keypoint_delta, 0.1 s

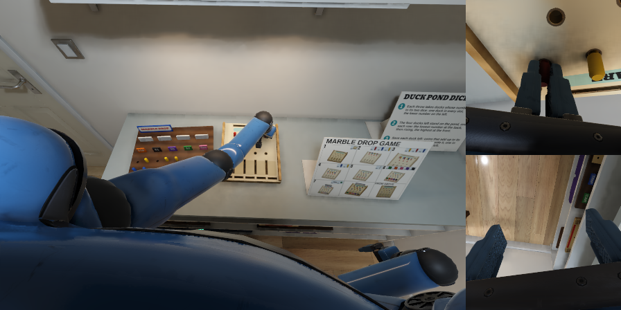R 479 749 -3, 0 100 0, -31 0 95, 94. L 172 803 586, 22 91 35, -85 0 53, 12. Base. Camera 876, 0 87 50, 100 0 0

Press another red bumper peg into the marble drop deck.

R500500500 L499500500485501510515501491 B500500500
